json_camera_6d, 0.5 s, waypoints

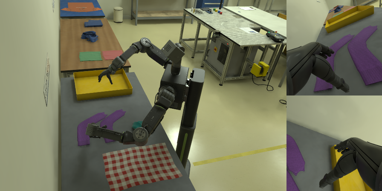R -286 -102 1797, -6 82 56, -96 -19 18, 81, tips 13 -10 103, 18 89 104, 3 90 105, -11 90 102, -24 88 86. L -318 246 1620, 14 61 78, 49 64 -59, 81, tips 13 10 103, 18 -89 104, 3 -90 105, -11 -90 102, -24 -88 86. Base. Camera 1236, 6 -83 -56
{"right": {"position": [-0.286, -0.102, 1.797], "rotation": [-0.255, 0.531, -0.808, -0.965, -0.193, 0.178], "gripper": 0.081, "thumb": [0.013, -0.010, 0.103], "index": [0.018, 0.089, 0.104], "middle": [0.003, 0.090, 0.105], "ring": [-0.011, 0.090, 0.102], "little": [-0.024, 0.088, 0.086]}, "left": {"position": [-0.318, 0.246, 1.620], "rotation": [0.860, -0.465, 0.208, 0.490, 0.641, -0.591], "gripper": 0.081, "thumb": [0.013, 0.010, 0.103], "index": [0.018, -0.089, 0.104], "middle": [0.003, -0.090, 0.105], "ring": [-0.011, -0.090, 0.102], "little": [-0.024, -0.088, 0.086]}, "base": [0.000, 0.000, 0.000]}

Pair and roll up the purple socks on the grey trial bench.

{"right": {"position": [-0.286, -0.102, 1.797], "rotation": [-0.255, 0.530, -0.809, -0.965, -0.193, 0.177], "gripper": 0.081, "thumb": [0.013, -0.010, 0.103], "index": [0.018, 0.089, 0.104], "middle": [0.003, 0.090, 0.105], "ring": [-0.011, 0.090, 0.102], "little": [-0.024, 0.088, 0.086]}, "left": {"position": [-0.373, 0.259, 1.623], "rotation": [0.955, -0.212, 0.205, 0.295, 0.641, -0.709], "gripper": 0.081, "thumb": [0.013, 0.010, 0.103], "index": [0.018, -0.089, 0.104], "middle": [0.003, -0.090, 0.105], "ring": [-0.011, -0.090, 0.102], "little": [-0.024, -0.088, 0.086]}, "base": [0.000, 0.000, 0.000]}
